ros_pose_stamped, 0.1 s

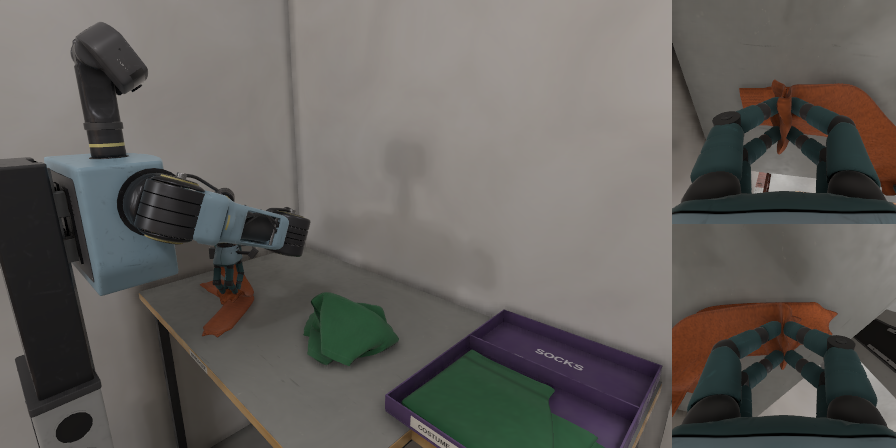R 325 102 95, -5 -4 -100, -80 -60 7, 0, tips 19 -9 128, 19 7 128, -19 8 128, -19 -8 129. L 437 311 95, 0 6 -100, 4 -100 -6, 1, tips 18 10 129, 19 -7 128, -19 -8 129, -19 8 128. Base. Camera -154 -859 574, 66 70 -27, 72 -69 -3
right_pose: {position: {x: 0.3250, y: 0.1016, z: 0.0950}, orientation: {x: 0.893, y: -0.449, z: -0.016, w: 0.029}}
right_gripper: {position: 0.0000}
right_thumb: {thumb_x: 0.0189, thumb_y: -0.0093, thumb_z: 0.1280}
right_index: {index_x: 0.0186, index_y: 0.0066, index_z: 0.1277}
right_middle: {middle_x: -0.0186, middle_y: 0.0077, middle_z: 0.1284}
right_ring: {ring_x: -0.0186, ring_y: -0.0080, ring_z: 0.1285}
left_pose: {position: {x: 0.4367, y: 0.3106, z: 0.0954}, orientation: {x: -0.999, y: -0.021, z: 0.000, w: 0.032}}
left_gripper: {position: 0.0012}
left_thumb: {thumb_x: 0.0183, thumb_y: 0.0099, thumb_z: 0.1289}
left_index: {index_x: 0.0186, index_y: -0.0075, index_z: 0.1283}
left_middle: {middle_x: -0.0186, middle_y: -0.0083, middle_z: 0.1285}
left_ring: {ring_x: -0.0186, ring_y: 0.0081, ring_z: 0.1284}
base: {forward: 0.0000, left: 0.0000, turn_left: 0.000}

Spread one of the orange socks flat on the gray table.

right_pose: {position: {x: 0.3113, y: 0.1017, z: 0.0814}, orientation: {x: 0.892, y: -0.449, z: -0.024, w: 0.046}}
right_thumb: {thumb_x: 0.0186, thumb_y: 0.0111, thumb_z: 0.1164}
right_index: {index_x: 0.0186, index_y: -0.0243, index_z: 0.1052}
right_middle: {middle_x: -0.0186, middle_y: -0.0243, middle_z: 0.1052}
right_ring: {ring_x: -0.0186, ring_y: 0.0242, ring_z: 0.1048}
left_pose: {position: {x: 0.4229, y: 0.3113, z: 0.0824}, orientation: {x: -0.998, y: -0.025, z: 0.003, w: 0.049}}
left_gripper: {position: 0.0000}
left_thumb: {thumb_x: 0.0184, thumb_y: -0.0010, thumb_z: 0.1239}
left_index: {index_x: 0.0186, index_y: 0.0076, index_z: 0.1202}
left_middle: {middle_x: -0.0186, middle_y: 0.0073, middle_z: 0.1207}
left_ring: {ring_x: -0.0186, ring_y: -0.0075, ring_z: 0.1206}
base: {forward: 0.0001, left: 0.0000, turn_left: 0.000}
